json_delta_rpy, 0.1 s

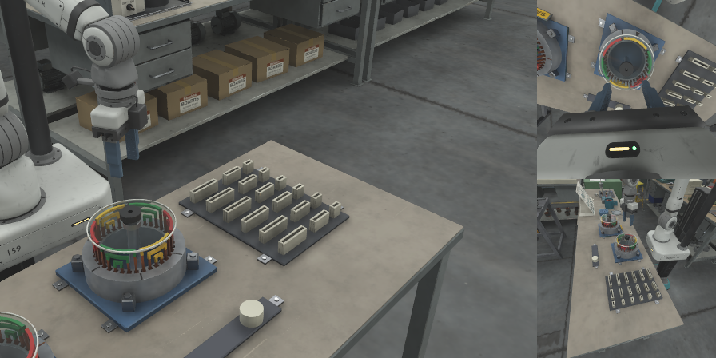R 405 113 1114, 0 0 -100, -53 85 0, 55. Camera 1246 -345 1675, -60 59 -54, 68 73 3

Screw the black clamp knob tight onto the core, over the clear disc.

{"done": true}
